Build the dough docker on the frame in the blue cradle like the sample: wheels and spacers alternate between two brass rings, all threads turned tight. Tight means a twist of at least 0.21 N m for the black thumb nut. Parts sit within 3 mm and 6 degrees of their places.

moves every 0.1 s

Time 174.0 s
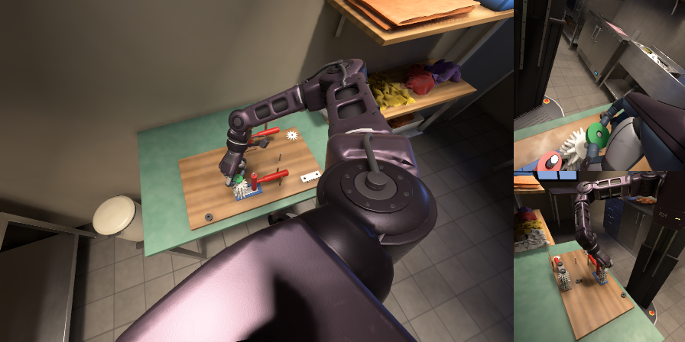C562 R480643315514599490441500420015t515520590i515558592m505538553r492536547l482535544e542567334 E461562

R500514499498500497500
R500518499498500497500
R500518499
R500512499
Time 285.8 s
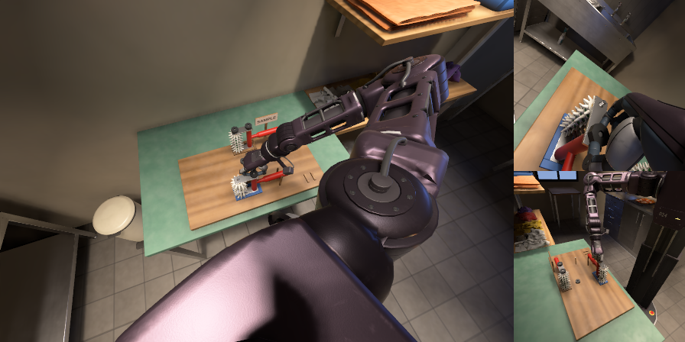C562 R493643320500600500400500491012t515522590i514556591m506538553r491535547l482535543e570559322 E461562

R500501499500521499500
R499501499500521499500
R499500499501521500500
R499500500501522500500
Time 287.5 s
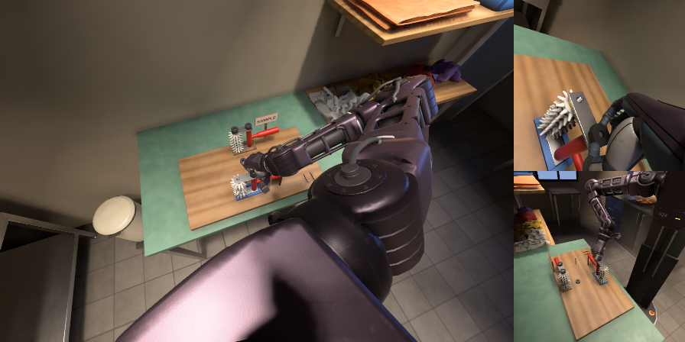C562 R494643321499600501423499564014t514521591i515558592m506538553r492535547l482535543e570567321 E461562

Rt500495500i499504500
Rt500497500
Ri500502500m500499504r500500502l500499503
Rm500498506r500499505
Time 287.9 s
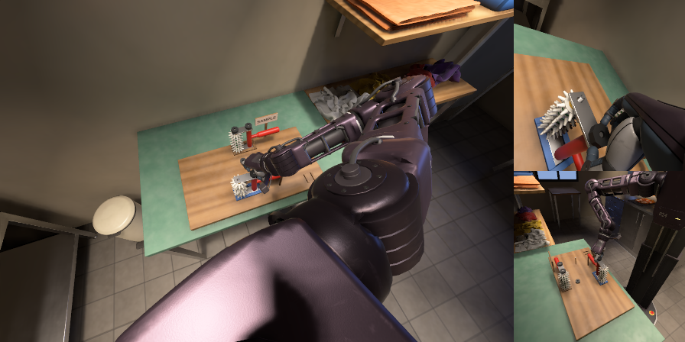C562 R494643320500600500423500564020t514516591i514562592m506537554r492535548l482535544e570567321 E461562

Rm500499506r500499504l501498505
Rm500500505
Rm500500504r500500502l501499503
hold
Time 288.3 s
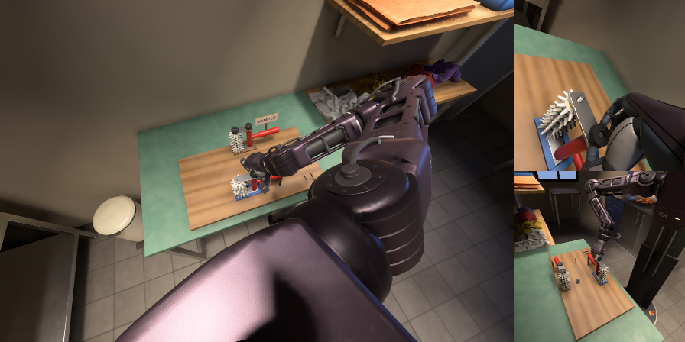C562 R494643321500600501423500564020t514516591i514562592m506536561r492534552l482533549e570567321 E461562

R499498499500496500500r500500502l500500501
R499495499500489500500r500500502
R500493500500479500500
R500494499500469499500
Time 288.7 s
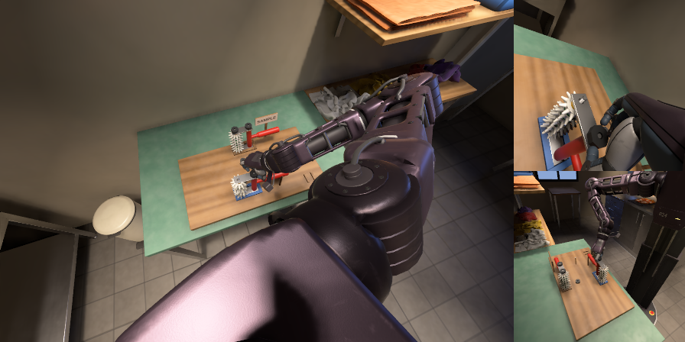C562 R494642320500600500418500557020t514516591i514562592m506536562r492534555l482533550e571565320 E461562

R499495499500463499500
R499496499499462500500
R498497500499464501500e495488506
R498498500500467501500
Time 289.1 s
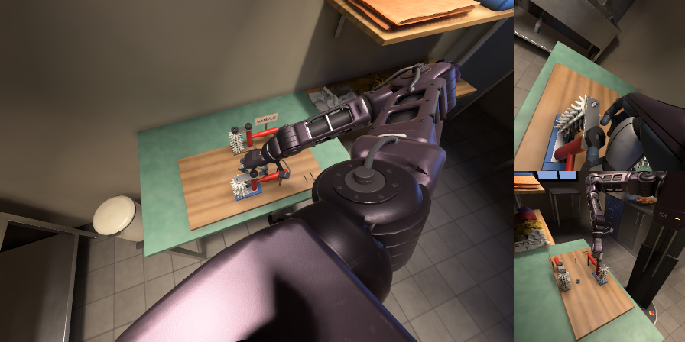C562 R494640320501600500400501506020t514516591i514562592m506536562r492534555l482533550e572560320 E461562

R498499500501468500500
R499500499500467499500
R499500499500463500500
R498500497499460500500
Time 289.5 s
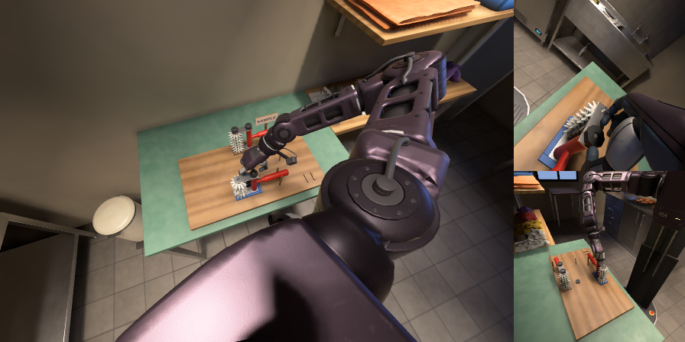C562 R494640321501600501407501463020t514516591i514562592m506536562r492534555l482533550e567558324 E461562

R498499497499455500500
R498499497499447500500
R499499498500440500500
R499500498500436500500
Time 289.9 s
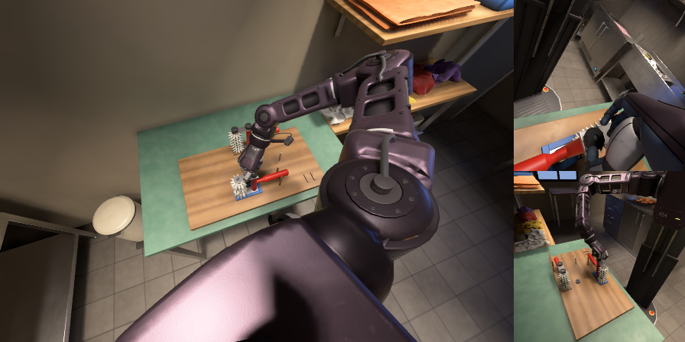C562 R493640320500600501452500412020t514516591i514562592m506536562r492534555l482533550e556561330 E461562

R500500498500436499500e452504517
R500500498500436499500e447497516
R500500499501436499500e441483515
R500500499501435499500e441478511
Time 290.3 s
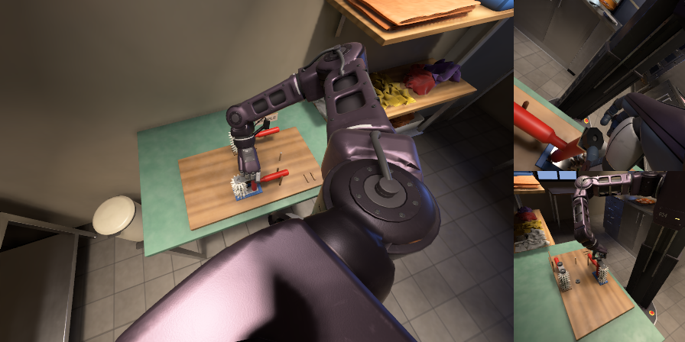C562 R493640319499600500535500406020t514516591i514562592m506536562r492534555l482533550e536560336 E461562

R501500500501436499500e443476506
R501502499501436499500e446480501
R502504500501436499500e451481498
R501506500501436499500e458488496
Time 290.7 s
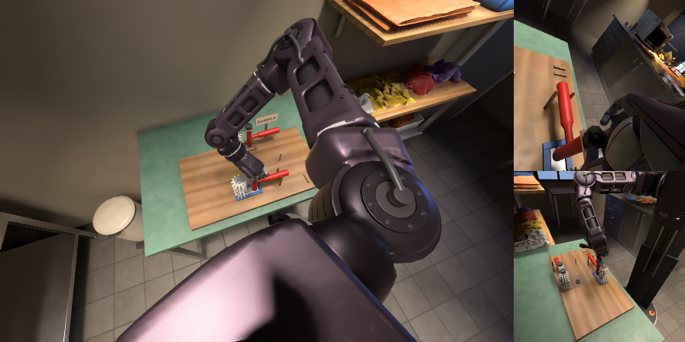C562 R494641320500600500594500466020t514516591i514562592m506536562r492534555l482533550e516552338 E461562

R501506500500445499500e465491494
R500504499500467500500e480495496
Re491495498
hold
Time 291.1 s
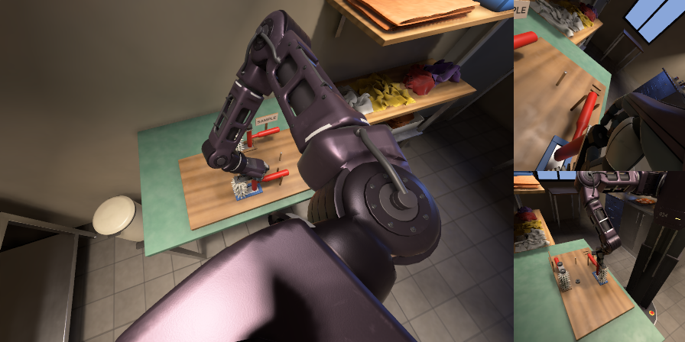C562 R494643320500600500599500516020t514516591i514562592m506536562r492534555l482533550e507549336 E461562

hold
R500500498t500504500i500496500
R499501498501502500500t500508500i500495500
Rt500506498i501494498m500500499r500500499
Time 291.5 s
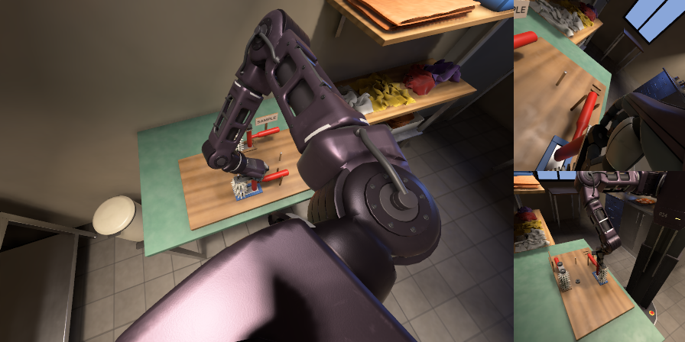C562 R494643320500600500599500515015t514520591i514559592m506536562r492534555l482533550e506549336 E461562

Rt501512495i502489495m500500498r500500498l500500498
Rt502518492i503484491m500500497r500500497l501500498
Rt502518492i503484491m500500497
Rt502519491i503482491m500500497r500500498l501501498
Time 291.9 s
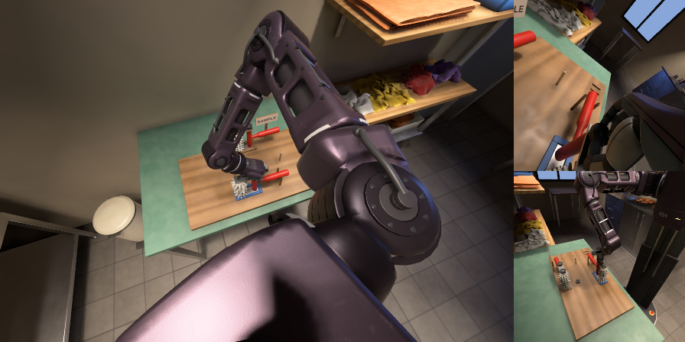C562 R494643320500600501599500514011t514523590i514557591m506536559r492534552l483533548e506549336 E461562

Rm500500497r500500498
Ri501481490r500500498l500500498
Rt504518491m500500497r500500498l500500498
hold
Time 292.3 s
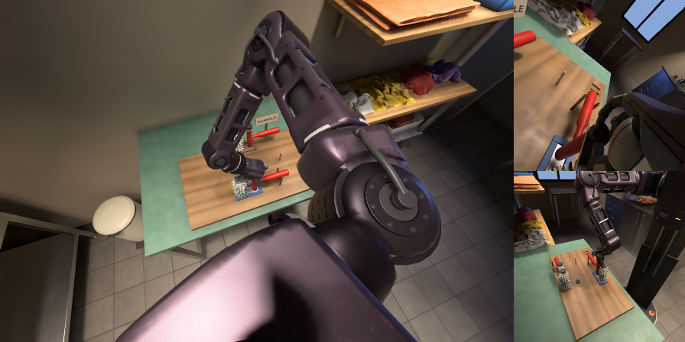C562 R494643320500600501599500514009t511524590i517556591m506536556r492534550l482533545e506549336 E461562

Rt507519491m500500498r500501498l500501498
hold
R501499498500501500500
R501499498500504499500i503482491m500501499r500501499l500501499
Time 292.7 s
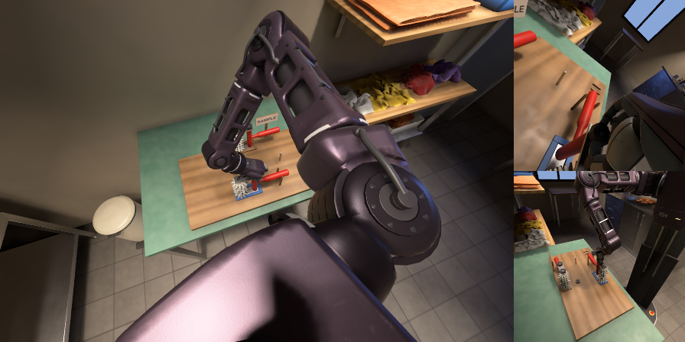C562 R494643320500600501599500514010t514523590i515556591m506536554r492534548l482534544e506549336 E461562

R500499498500508499500
R500499499500513500500
R500499499500516500500
R500499499500518500500i502482490m500501499r499501499
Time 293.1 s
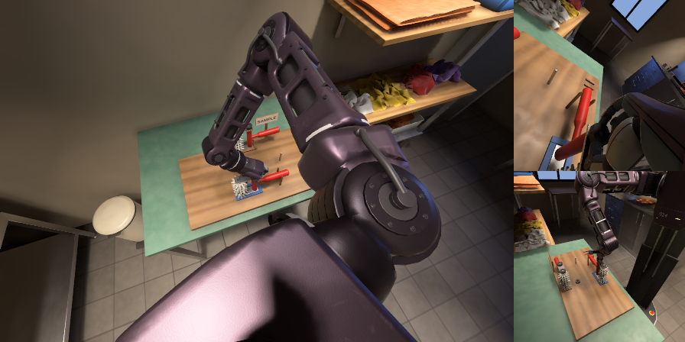C562 R494643320500600500600500502010t514523590i516556591m506537553r492535547l482535543e508550336 E461562

R500499498500519500500
R500499499500521501500
R500499499500521500500
R500500499500521500500
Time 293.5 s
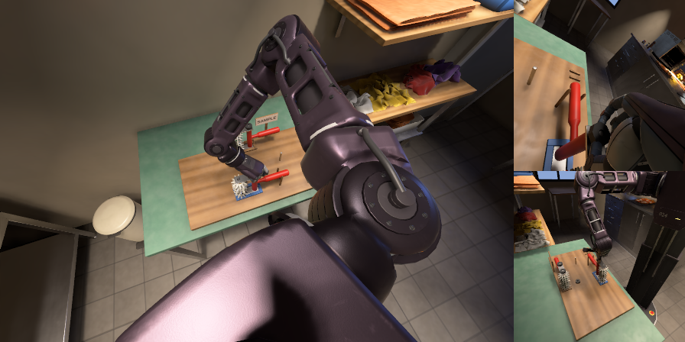C562 R494643320500600500597500475011t513523590i517556591m506538552r491536547l482535543e512551337 E461562

R500500498500521500500t506520491
R500499498500521500500
R500499499500521500500e510501501
R500499499500521500500
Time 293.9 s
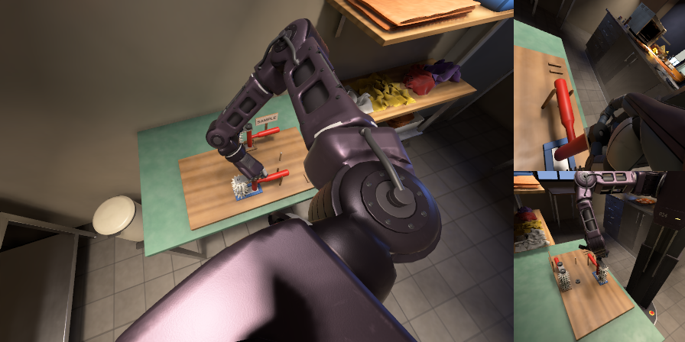C562 R494643320501600500586499449011t513524590i518556591m506538552r491536547l482535543e517553338 E461562

R500499499501521501500
R500499498500521501500t508520490
R500499498500521500500
R500499499500521500500
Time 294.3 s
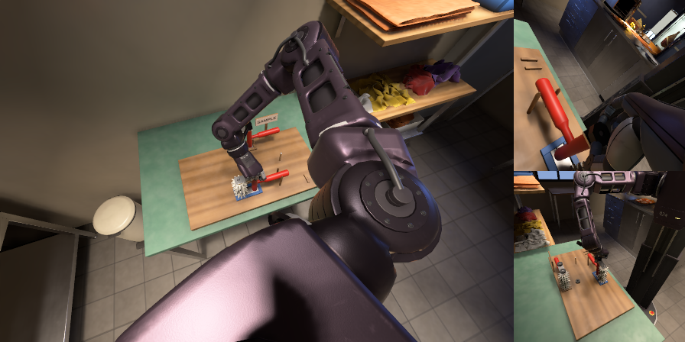C562 R494644320500600500566500425011t513523590i518556591m506538552r491536547l482535543e522554338 E461562

R500499499500521500500
R500499499500521500500e522508499
R500499499500520500500
R500499499500516500500
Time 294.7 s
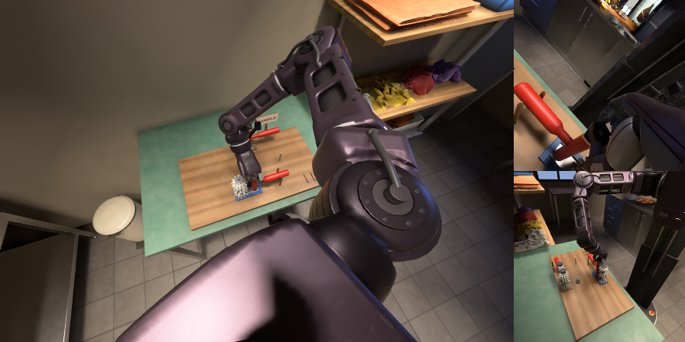C562 R494643320501600500544500410011t513523590i518556591m506538552r491536547l482535543e529556338 E461562

R500499499500512501500
R500499498500509501500
R500499498500508500500
R500499498501507500500e508503499
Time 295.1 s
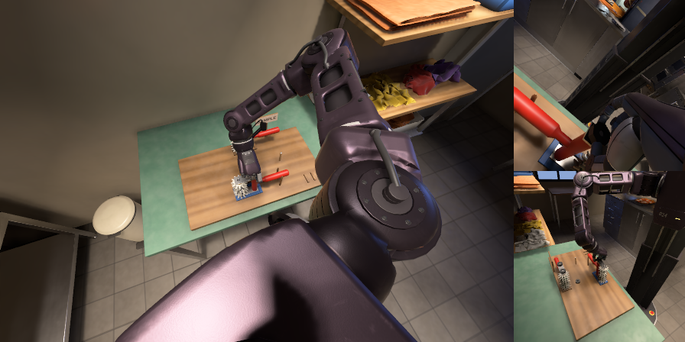C562 R494643320500600500532500405011t512524590i518556591m506538552r491536547l482535543e532556337 E461562

R500499499501508500500t510520490i500482489
R500499498500508500500
R500499498500508500500
R500499499500498500500
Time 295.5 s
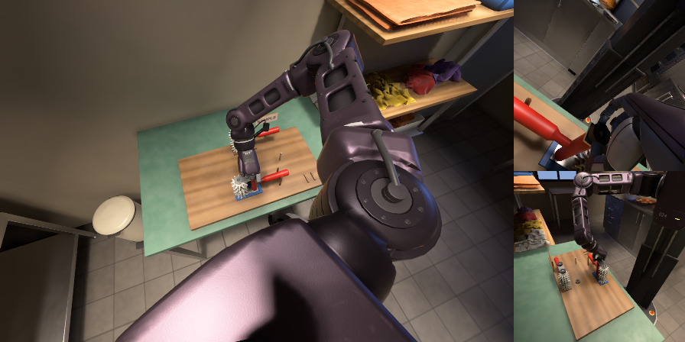C562 R494643320500600500523500403011t512523590i517556591m506538552r491536547l482535543e535557337 E461562

hold
hold
hold
hold
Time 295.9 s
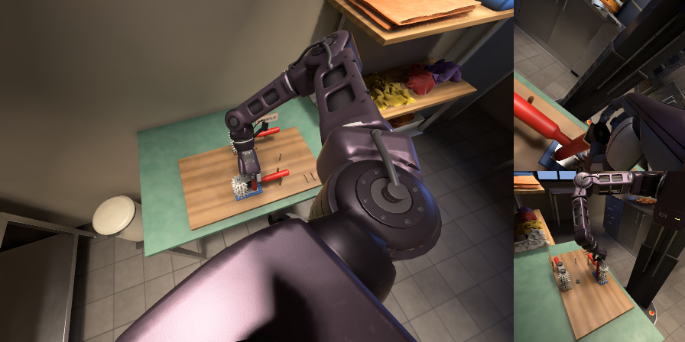C562 R494643320500600500528500404011t513523590i517556591m506538552r491536547l482535543e534557337 E461562

R500499499500508500500
R500499498500514501500
R500499498500513501500
hold
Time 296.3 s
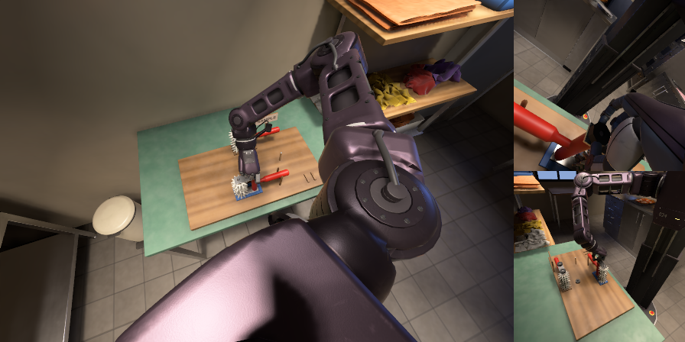C562 R494643320500600500516500401011t513523590i517556591m506538552r491536547l482535543e537557336 E461562

hold
Rt508516493i501485492
Rt503506498i500495498
Rt500499500i499501500
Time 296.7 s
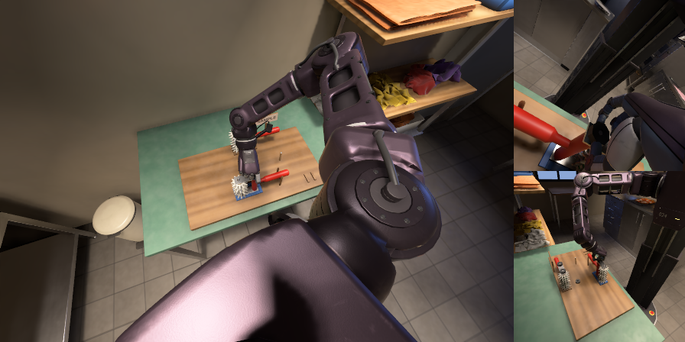C562 R493643320500600500515500401011t513523590i520556591m506538552r491536547l482535543e537557336 E461562

Rt500497500i498503500
Rt500494501i499504500
Rt501493500i497506500m500499504r500499503l500499503
Rt502494500m500499505
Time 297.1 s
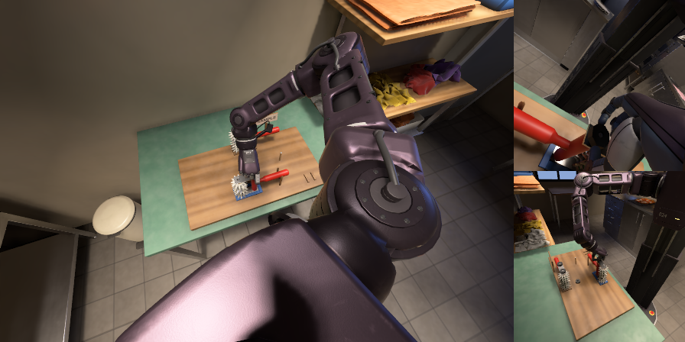C562 R493643320500600500514500401019t512517591i517561591m506538553r491536547l482535543e537557336 E461562

Rt502497500i498502500m500500505r500498506l500498505
Rt501500500i498500500m500500505r500499504l500500503
Rm500500505r500500503l500500502
Rm500499504r500500502l501500501
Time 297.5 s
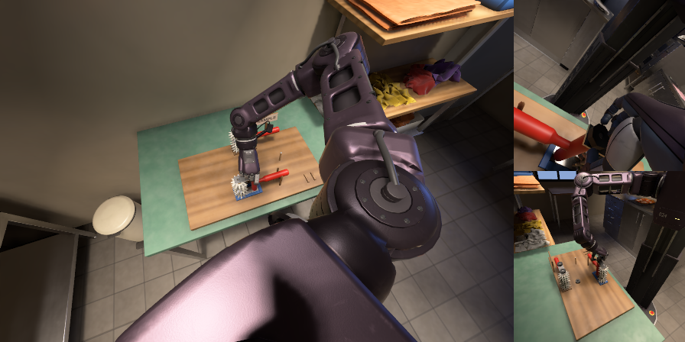C562 R493643320500600500514500401023t514515591i514563591m506537559r491534553l481533548e537557336 E461562

R500499499l501500501
Rr500500502
R500498499l500500501
R500497499
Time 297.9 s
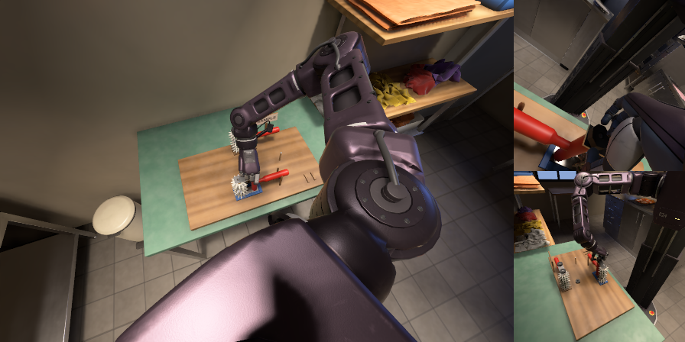C562 R494642320500600500514500401022t514515590i514563591m506536562r491534555l482533549e538557336 E461562

R499493499
R499488500
R498482502500504501500
R497480507500510502500
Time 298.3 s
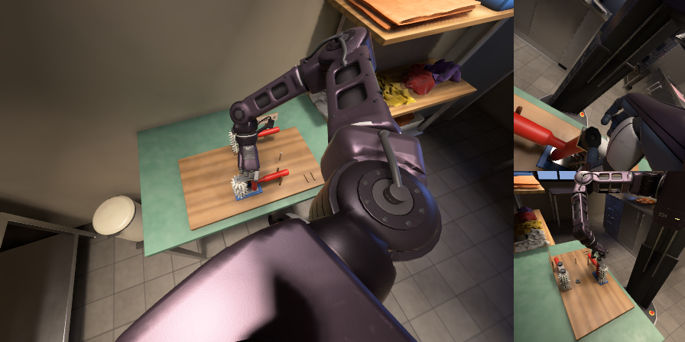C562 R493637320499600500511500401022t513515590i514563591m506536562r491534555l482533550e540555336 E461562

R495488516500520505500
R492500525501530508500
R490513529501535510500
R489521530502536510500
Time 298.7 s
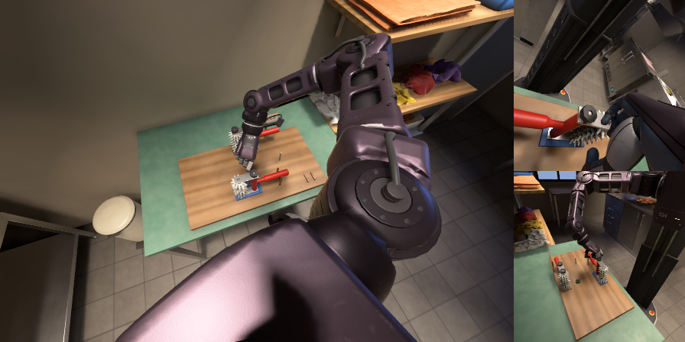C562 R490638330489599503472500404022t513515590i514563591m506536562r491534555l482533550e548556334 E461562

R489528529504535509500e510515495
R489532528505535508500e508515495
R490535527506534508500e505519495
R490537526507533507500e503525494
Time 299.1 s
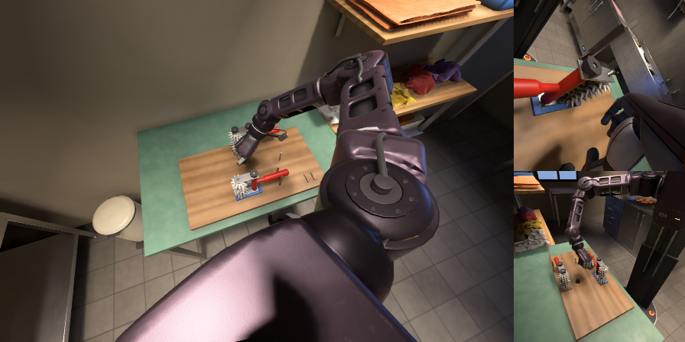C562 R486651342483597516432500427022t513515590i514563591m506536562r491534555l482533550e551563332 E461562

R490539524507530506500e500530493
R491540520507527505500e496534493
R494535514505519503500e496531492
R496527507504511502500e497526492
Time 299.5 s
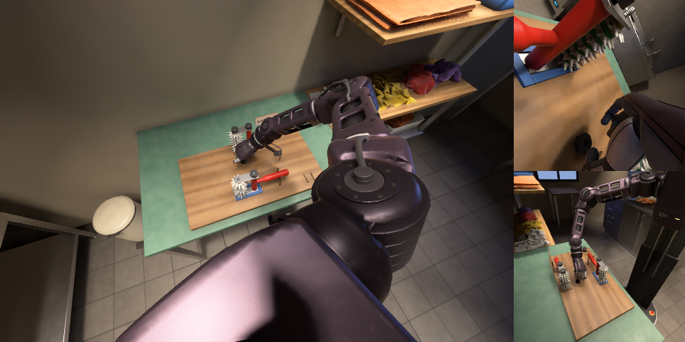C562 R483665350485595528412500452022t513515590i514563591m506536562r491534555l482533550e549574330 E461562

R498516502502505501500e499517494
hold
hold
hold
R498505501
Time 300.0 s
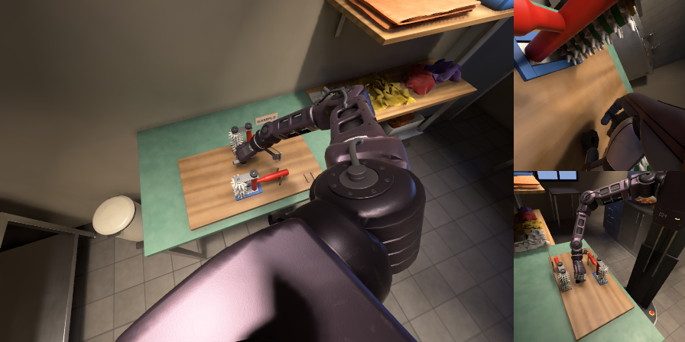C562 R482668350485594529411500454022t513515590i514563591m506536562r491534555l482533550e549578328 E461562

R496510503
R496513503
R497511503
R498508502
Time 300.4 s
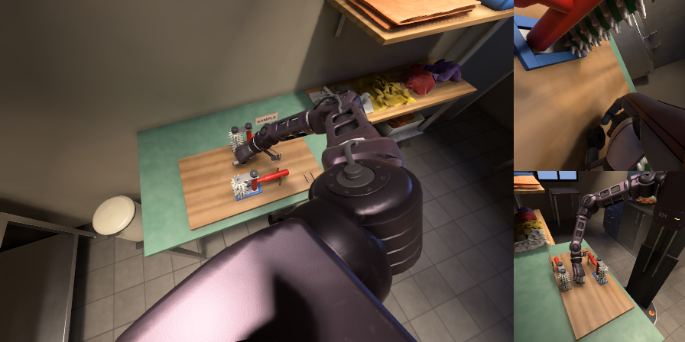C562 R481672352485595529411500454022t513515590i514563591m506536562r491534555l482533550e546583327 E461562

R499505501
hold
hold
hold
Rt501512500i501488500
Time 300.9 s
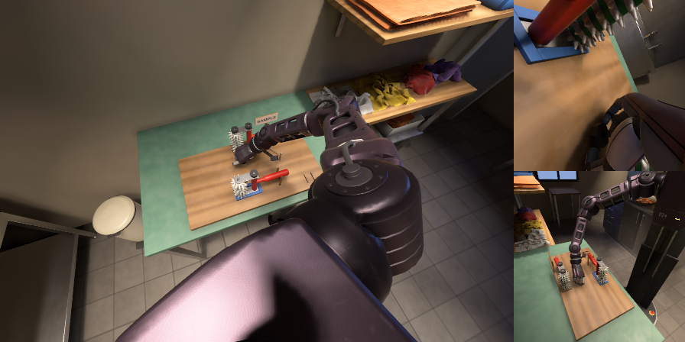C562 R481673353485594529411500454022t513515590i514563591m506536562r491534555l482533550e546584327 E461562

hold
Rt501510500i501490500
Rt500498499i501499498
Rt500500498i501496497m500500498r500500498l501500499
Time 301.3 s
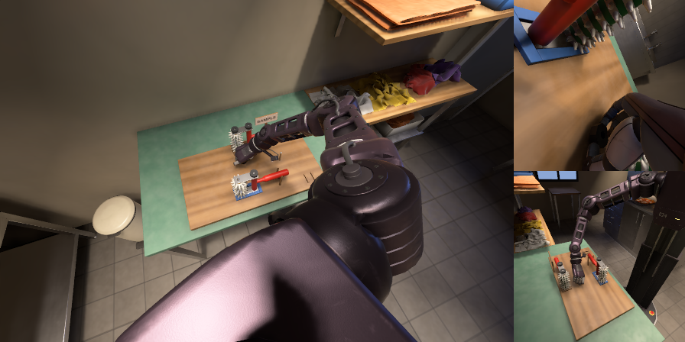C562 R481673353485594529411500454013t514521592i514557593m506536562r491534555l482533550e546584327 E461562

Rt500502498m500500497l501500498
Rt500505498i501494498r500500497
R499498499t500505498m500500497l500500498
R499494498r500500498l500500498
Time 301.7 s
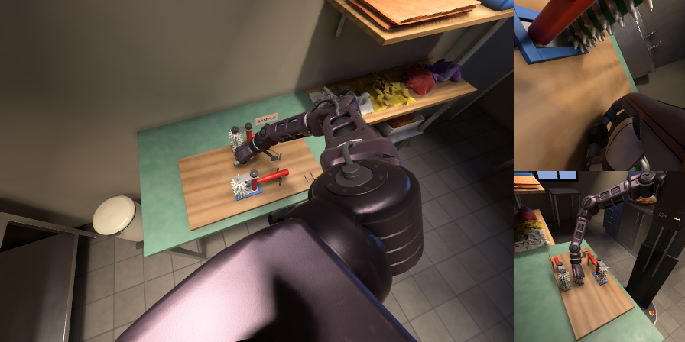C562 R481673352485594529411500454013t514520590i515557592m506536559r491534553l482533547e546584327 E461562

R500488498500499500500m500500497r500500498
R500479496500498500500t500504499r500500498l500500498
R499470492500497500500
R499461484500495500500i501493498m500500497r500500498l500501498
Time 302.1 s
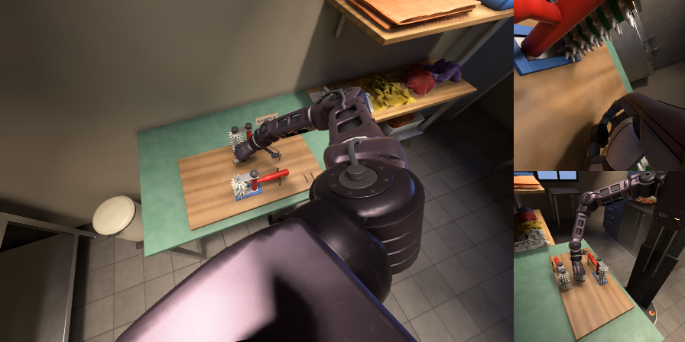C562 R481666351484594529412500452013t514521590i515557592m506536556r492534550l482534545e549578328 E461562

R499455475500492500500
R499453467500488500500
R498453461500486500500m500501499r500501498l500501499
R498457455500484500500
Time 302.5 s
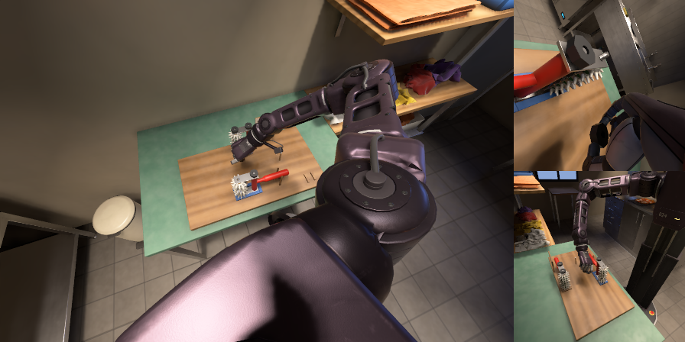C562 R481649340480594527420500440013t514521591i515557592m506537553r492534549l482535544e555564330 E461562

R498463452499483500500
R498470453499483499500
R498480458499484499500
R498492467500488500500r500501499
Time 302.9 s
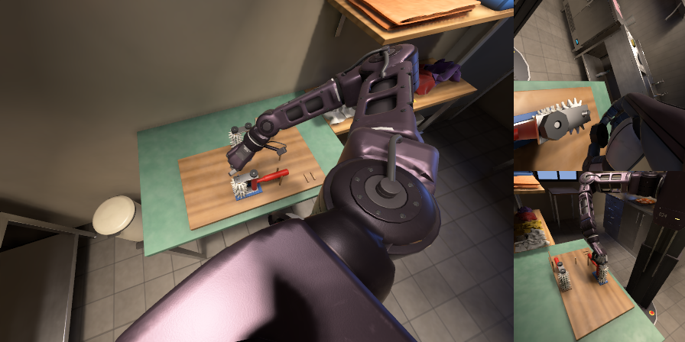C562 R480637323475594522434500425013t514521591i515557592m506537553r492535547l481535543e559558329 E461562

R498503477500492500500
R499507486500495500500
hold
R500501497499499500500
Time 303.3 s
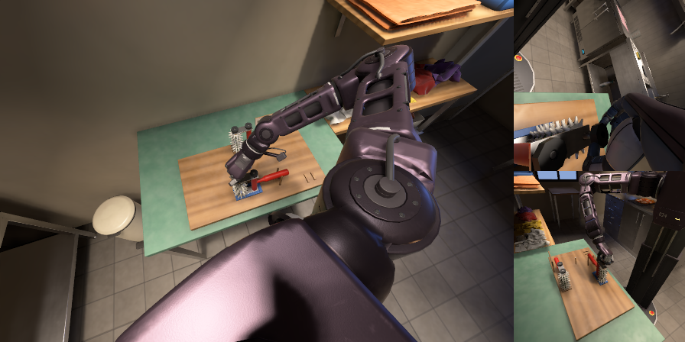C562 R480638316473594520441500419013t514521591i515557592m506537553r492536547l481535543e558559330 E461562

hold
R499500499
hold
R499502499
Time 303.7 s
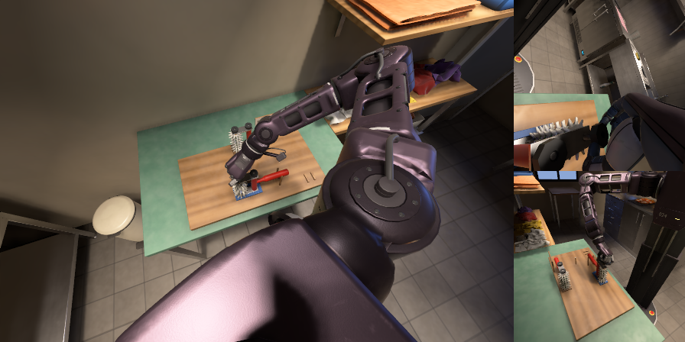C562 R480638316473594519441500419013t514521591i515557592m506537553r492536547l481535543e558559330 E461562

R499503499
R499505499e496499502
R499505499
R499505499
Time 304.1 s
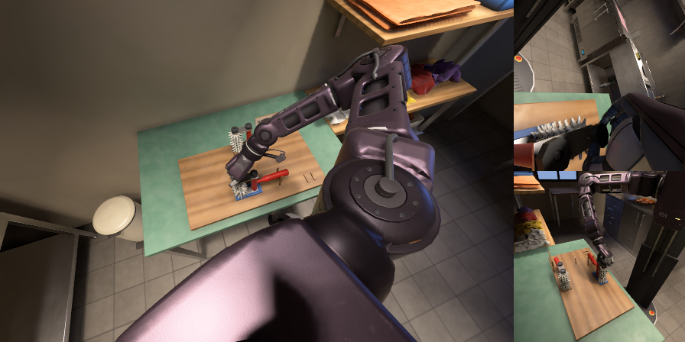C562 R480640316473594519441500419013t514521591i515557592m506537553r492536547l481535543e556559330 E461562

R500506498
R500506498501500500500
R500506499
R500505499
